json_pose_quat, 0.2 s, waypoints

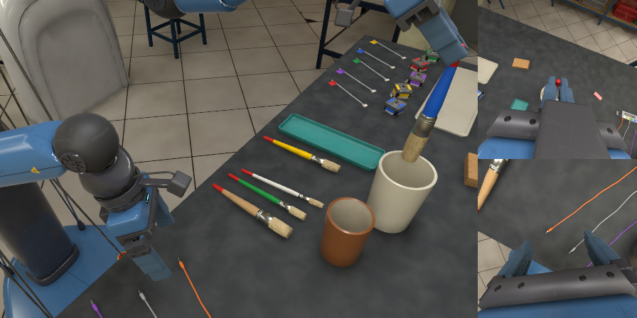R 541 -35 97, 26 11 -96, 57 -82 7, 94. L 839 296 366, 73 7 -68, 10 -100 0, 9. Camera 814 -255 606, -36 62 -69, 87 50 0
{"right": {"position": [0.541, -0.035, 0.097], "rotation": [0.010, -0.943, -0.302, -0.142], "gripper": 0.094}, "left": {"position": [0.839, 0.296, 0.366], "rotation": [0.019, -0.914, -0.044, -0.403], "gripper": 0.009}}

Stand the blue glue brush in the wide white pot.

{"right": {"position": [0.541, -0.036, 0.097]}, "left": {"position": [0.845, 0.297, 0.361], "rotation": [0.018, -0.912, -0.044, -0.406], "gripper": 0.002}}
